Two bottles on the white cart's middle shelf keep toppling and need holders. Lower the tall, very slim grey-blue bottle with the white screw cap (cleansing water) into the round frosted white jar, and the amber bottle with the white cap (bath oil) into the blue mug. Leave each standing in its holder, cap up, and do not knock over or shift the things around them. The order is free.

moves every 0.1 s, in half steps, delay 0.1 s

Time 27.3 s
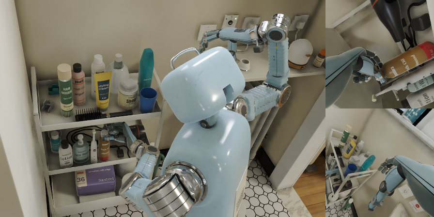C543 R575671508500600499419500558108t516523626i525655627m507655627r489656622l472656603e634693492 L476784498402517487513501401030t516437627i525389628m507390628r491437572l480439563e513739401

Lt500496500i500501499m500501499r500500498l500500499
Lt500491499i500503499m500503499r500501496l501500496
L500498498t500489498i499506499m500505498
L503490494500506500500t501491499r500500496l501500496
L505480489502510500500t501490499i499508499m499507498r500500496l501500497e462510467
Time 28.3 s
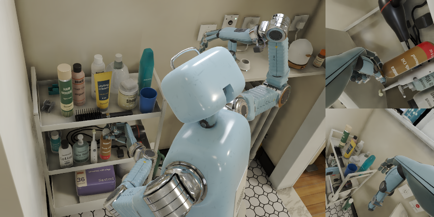C543 R575671508500600499419500558108t516523626i525655627m507655627r489656622l472656603e634693492 L478777494401517501499502400027t517435627i526391627m507392627r490438563l479439555e501742389

L512478469500516500500
L514480466500518500500
L515484462500518502500t500490498r499498499l500499499
L518486452500520502500
L522488440500524500500
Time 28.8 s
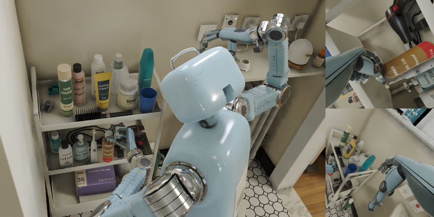C543 R575671508500600499419500558108t516523626i525655627m507655627r489656622l472656603e634693492 L482772486403517518482501402027t517435627i526391627m507392627r491438559l478438552e491742374

L525490433500524500500r500498499
L525492435500522502500e460476432
L515494460500514502500e475480460
hold
L500498500500500500500
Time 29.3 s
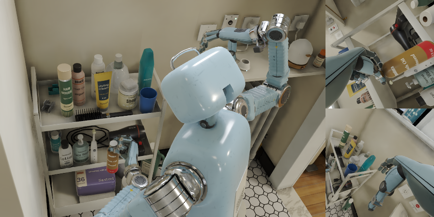C543 R575671508500600499419500558108t516523626i525655627m507655627r489656622l472656603e634693492 L488770471409517537462500407027t516435627i526391627m507392627r490435558l478437551e481737357

hold
hold
hold
hold
hold
